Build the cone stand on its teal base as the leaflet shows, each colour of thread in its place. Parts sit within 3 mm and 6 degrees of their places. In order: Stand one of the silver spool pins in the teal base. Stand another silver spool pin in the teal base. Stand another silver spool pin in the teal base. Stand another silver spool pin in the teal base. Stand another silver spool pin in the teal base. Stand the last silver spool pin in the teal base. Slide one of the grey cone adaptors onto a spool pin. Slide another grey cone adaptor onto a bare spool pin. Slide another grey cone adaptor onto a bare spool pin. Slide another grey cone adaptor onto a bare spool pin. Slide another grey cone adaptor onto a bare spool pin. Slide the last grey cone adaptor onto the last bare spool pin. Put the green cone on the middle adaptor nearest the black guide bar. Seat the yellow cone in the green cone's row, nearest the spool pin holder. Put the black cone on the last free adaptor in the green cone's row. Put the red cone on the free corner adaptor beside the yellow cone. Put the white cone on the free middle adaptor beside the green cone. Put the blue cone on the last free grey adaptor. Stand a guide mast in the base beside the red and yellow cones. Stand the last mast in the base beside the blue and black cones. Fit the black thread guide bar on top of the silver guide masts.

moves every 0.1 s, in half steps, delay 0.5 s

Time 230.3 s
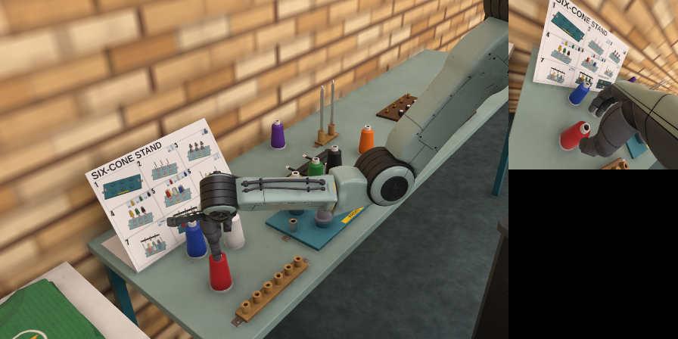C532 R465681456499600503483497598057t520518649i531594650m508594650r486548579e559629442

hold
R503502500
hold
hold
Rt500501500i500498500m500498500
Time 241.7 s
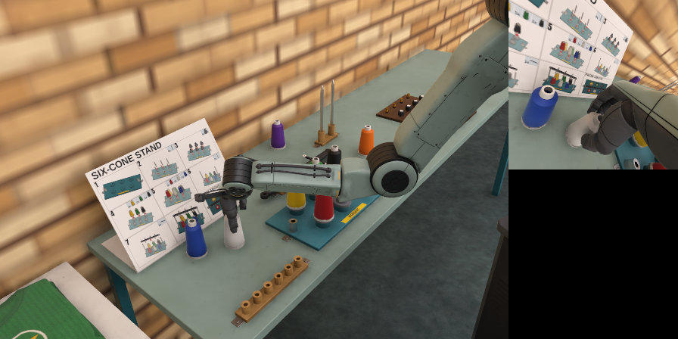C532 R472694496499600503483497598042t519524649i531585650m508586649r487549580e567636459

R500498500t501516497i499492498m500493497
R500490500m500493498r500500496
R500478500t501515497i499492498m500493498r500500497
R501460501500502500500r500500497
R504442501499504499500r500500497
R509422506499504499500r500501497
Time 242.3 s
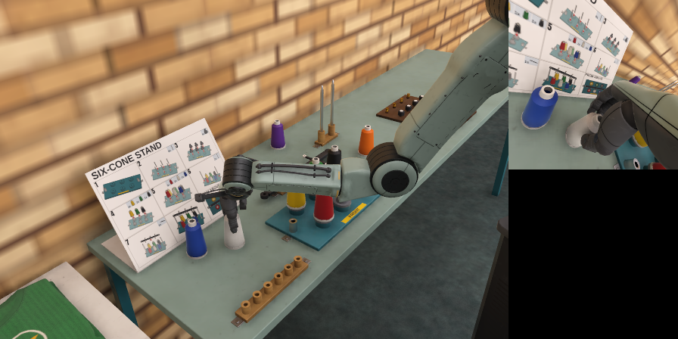C532 R472694496499600503483497598039t520524648i531583650m508583649r487549578e567636459

R516410513500506500500
R528404522500508500500r500501497
R541406529500506500500
R557416536501506499500
R570428543500508497500r500501498
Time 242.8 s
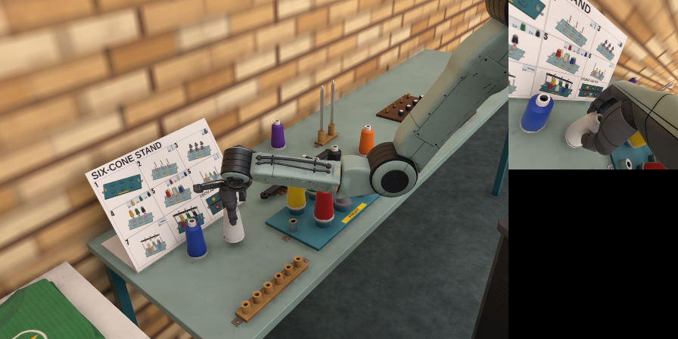C532 R472686496500600503484497599038t520525648i531583650m508582649r487549573e567636459

R579444548499508499500
R587458549499508499500
R595472549501508499500
R601482546501508499500
R602492542500506497500
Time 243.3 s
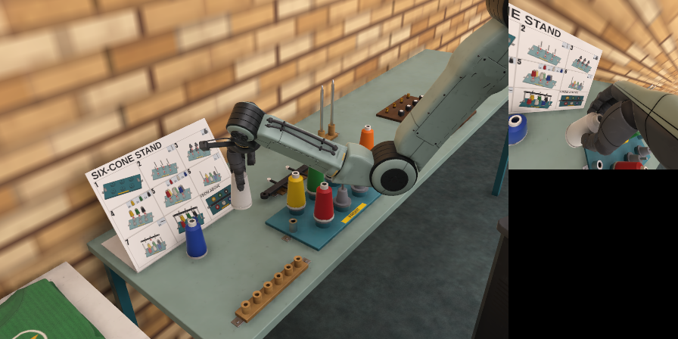C532 R481661503499600503490497599038t520525648i531583650m508582649r487550569e569636461

R602496539500506497500
R605500536501508499500
R606502532501508499500
R606502526500508497500
R606506523500508497500
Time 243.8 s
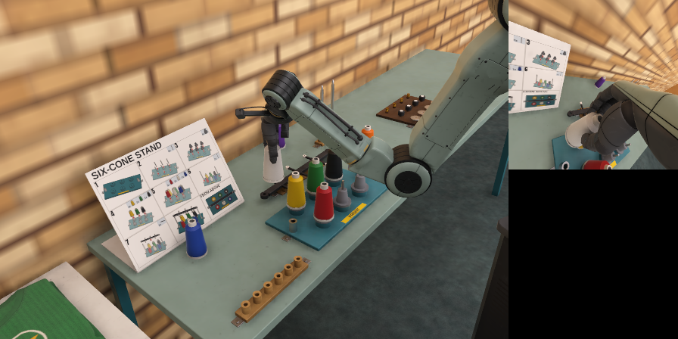C532 R506651516499600503497497600038t520525648i531583650m508582649r487551567e581642465

R599522516501508499500
R586536512501506499500
R559546508501504499500
R533550504501504499500
R514540500
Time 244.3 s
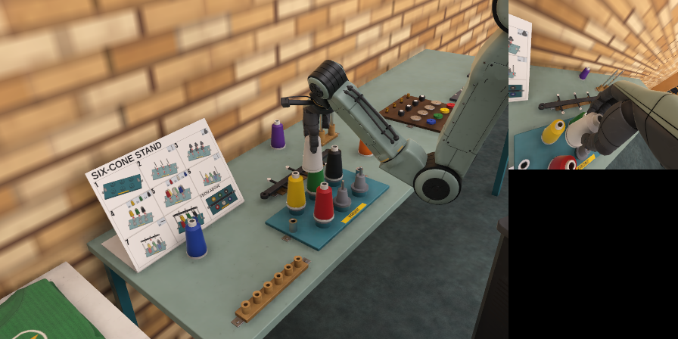C532 R534650525499600502504498600038t520525648i531583650m508582649r487551567e599647464

R506526500
R500512500
R500504500
hold
hold
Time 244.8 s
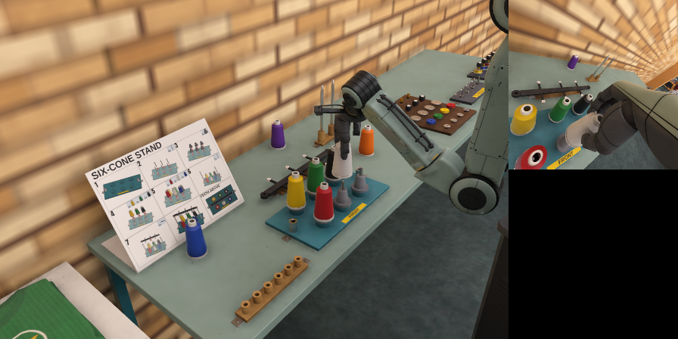C532 R554660528500600503509497600038t520525648i531583650m508582649r487551567e617650456

R500506503
R501516504
R503528503
R501538501t500515497r500501500
R500546500
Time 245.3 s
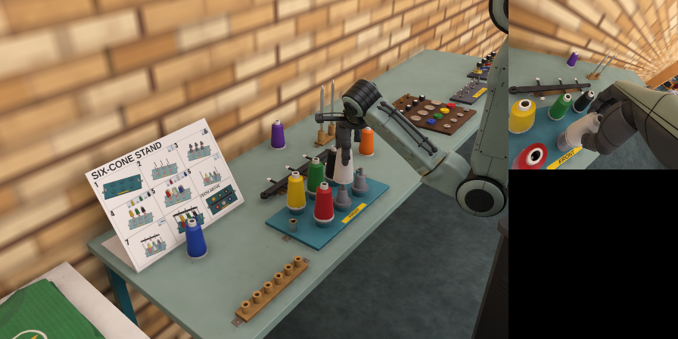C532 R555664528500600503509497600038t520525648i531583650m508582649r487551567e619650455

R499552499
R499550499
R500542500
R501530499
R501522499
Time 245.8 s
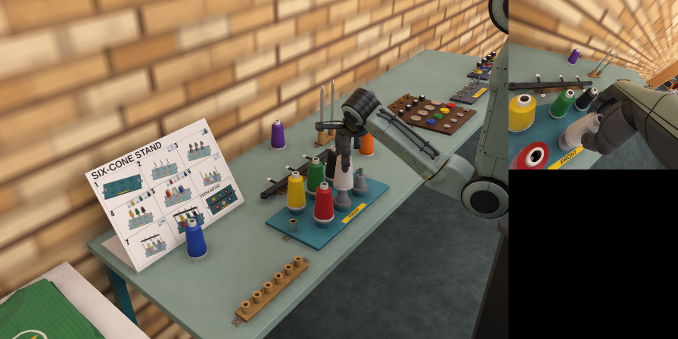C532 R555671529500600503509497600038t519525648i531583650m508582649r487551567e621650453

R500512500
R500506500
hold
hold
Rt500508499i500496499m500497499
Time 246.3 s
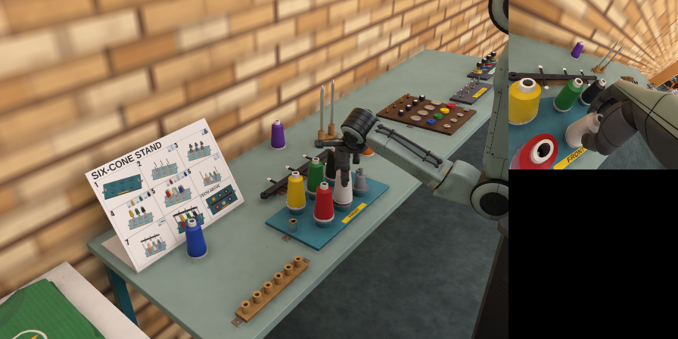C532 R555683529500600503509497600038t519525648i531583650m508582649r487552567e625650451

R501500501t500501500i500499500m500499500
R500498500t500499500i500501500m500501500
R500496500
R500490500t500499500i500501500m500501500
R500482500i500501500m500501500
R500466500t500495500i500505500m500505500r500500501
R497450500t500492500i500510500m500511500r500498505
R484436499499494499500t501492500i500511500m500511500r500497508
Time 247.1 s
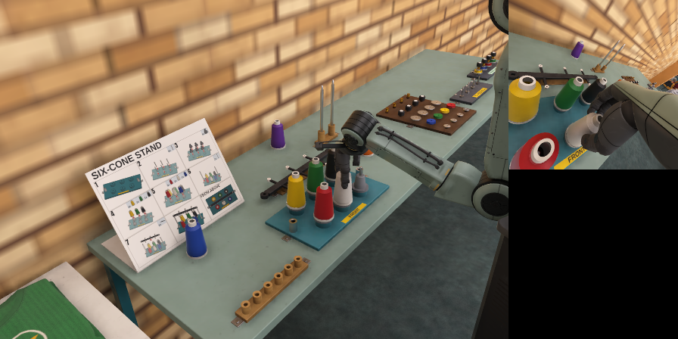C532 R555684529500600503509497600040t519524648i531584650m508583650r487552567e626650450

R466436495499488499500t501496500m500508500r500497508
R435458489500484500500r500499506
R407488484500478500500r500500504
R394504479500476500500r500500503
R395508478500476500500
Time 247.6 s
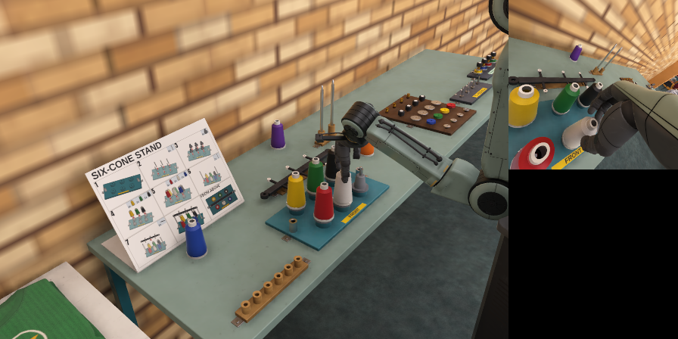C532 R555676529500600503509497600050t519519648i531589650m508589650r487551569e624650452

R398510475499476501500
R398512472499476501500
R398512469499474501500
R397512468499474501500
R398510467500476503500
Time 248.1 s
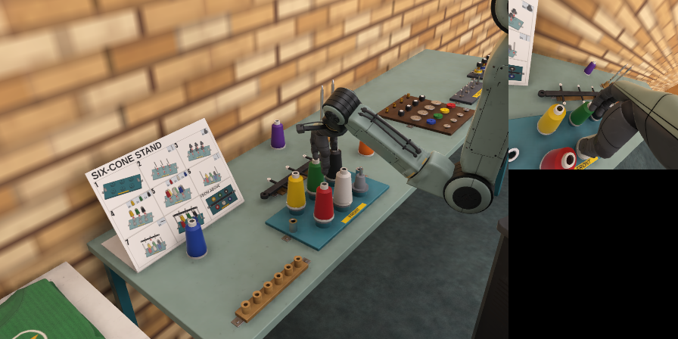C532 R535668525500600503492497600062t520515648i531596650m508597650r487549579e611649459

R398510464500476503500
R401512461500476503500
R402512460499476501500
R404512458499476501500
R404510455500474503500
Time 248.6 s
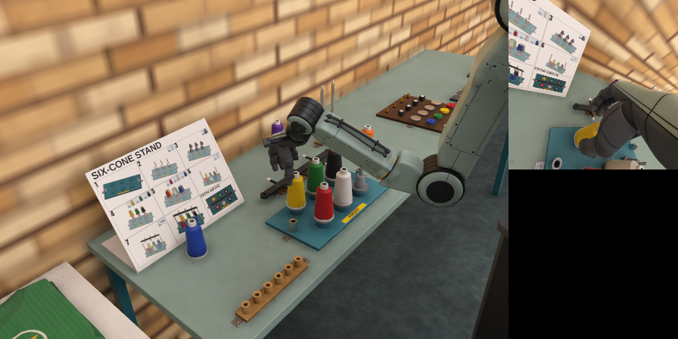C532 R504671516500600503467497594062t520515648i531596650m508597650r487548579e593646463

R405510454500474503500
R406510452499476501500
R412510452499478501500
R419510454499480504500
R433510459499482504500
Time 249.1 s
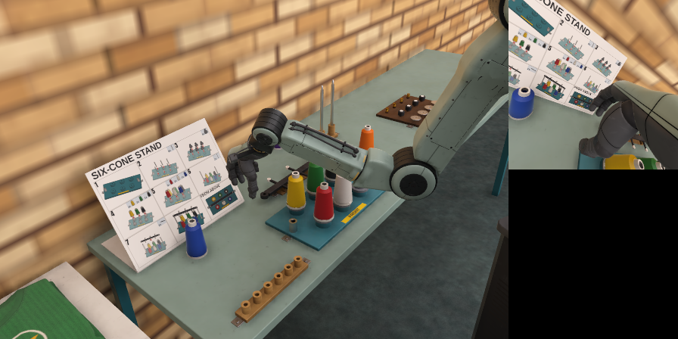C532 R480674507500600503449498586062t520515648i531596650m508597650r487548579e580642464

R449508469500486503500
R465504479
R479502487499498501500
R491502494
R496502499
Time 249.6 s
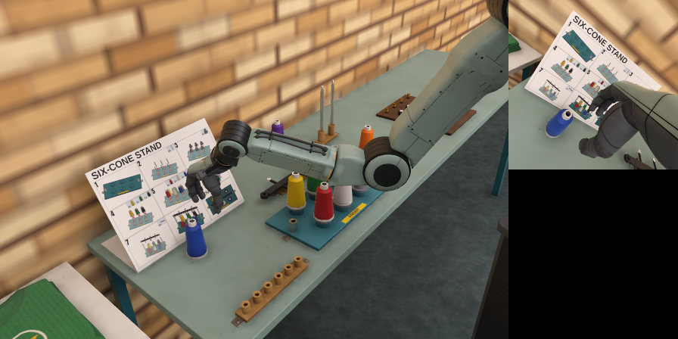C532 R455676493499600502431498572062t520515648i531596650m508597650r487548580e564633462

hold
hold
hold
R500514500t500504500i500496500m500497500
R500528500t500503500i499499500m500499500
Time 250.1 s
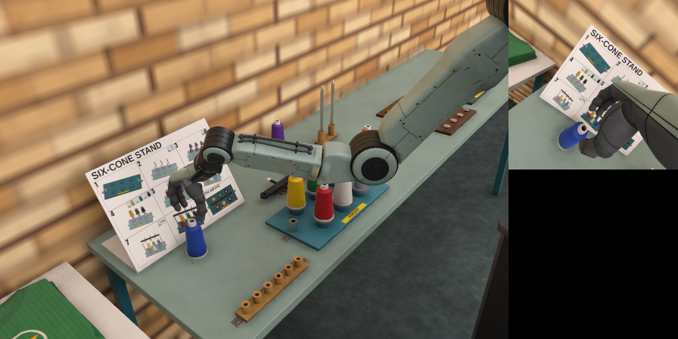C532 R446677488498600502426498568062t520515648i531596650m508597650r487548580e557629461

R501542499t500508500i499496500m500497500r500500498
R501550499t500502500i500498500r500500501
R500550500t500503500r500500501
R500542500t500508499i500495499m500495499r500500498
R500532500t500499500i500499500m500499500r500501500
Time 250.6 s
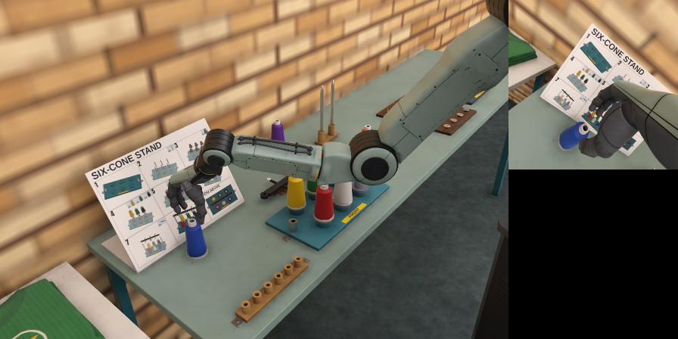C532 R445680488498600502426497568059t520517648i531595650m508595650r487548580e557629461

R500520500i500501500r500500501
R500508500r500500502
Ri500501500
hold
hold
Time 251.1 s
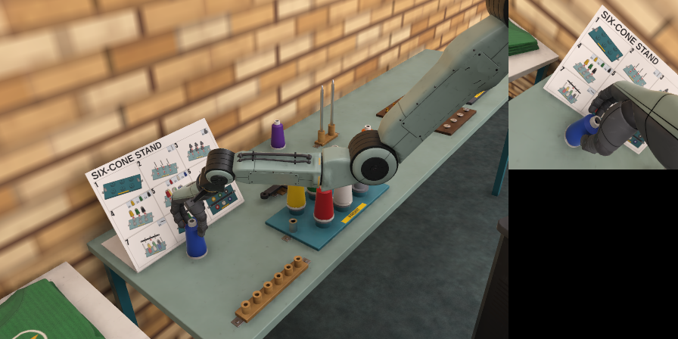C532 R445693488498600502426498568046t520525648i531590649m508591649r487549578e557629461

Rt500504500i500497500m500497500
Rt500505500i500495500m500495500
Rt500505500
Rt500504500i500495500m500495500
Rt500503500i500496500m500495500
Rt500498500i500496500m500495500
Rt500501500i500499500m500499500
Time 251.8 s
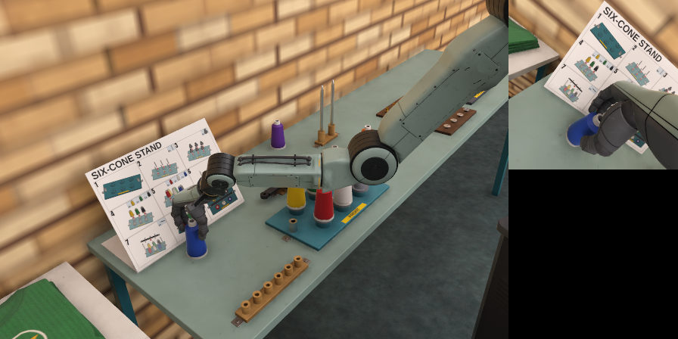C532 R445694488498600502427497568050t520522648i531591650m508591650r487548580e557629461

Rt500508499i499498500m500498499r500500498
Rt501516497i499496499m500496498r500500496
Rt501516497i499494499m500495498
R500496500t501516497i500492498m500492498r500500496
R500486500t501515497r500500497
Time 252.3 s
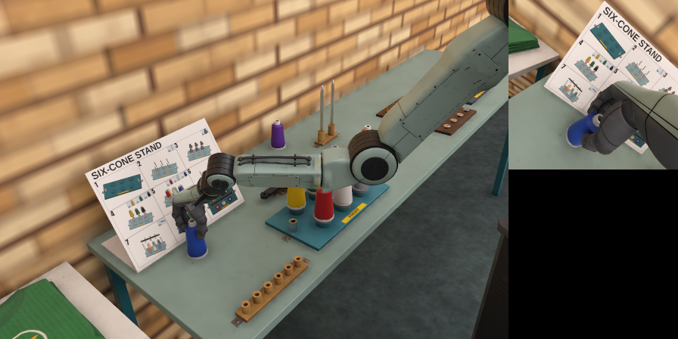C532 R445694488498600502427497568041t520523649i531584650m508584650r487549580e557629461

R501468501r500500497
R503450503r500500497
R507432504500498500500
R516416507r500501497
R528408514500498500500
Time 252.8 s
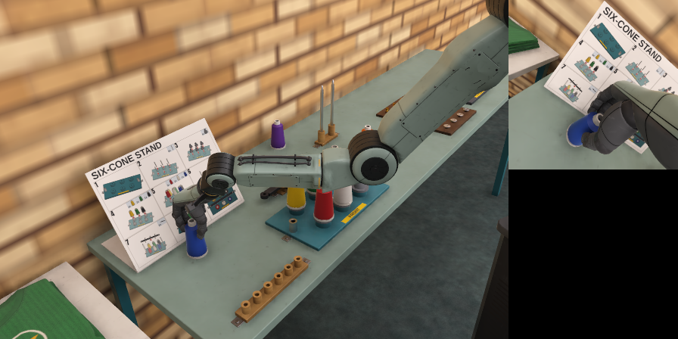C532 R445693488498600502427497568038t520527648i531585650m508585650r487549575e557629461

R544408521r500501497
R558414527500498500500
R572424532499496499500r500501498
R582440539
R588452542500498497500
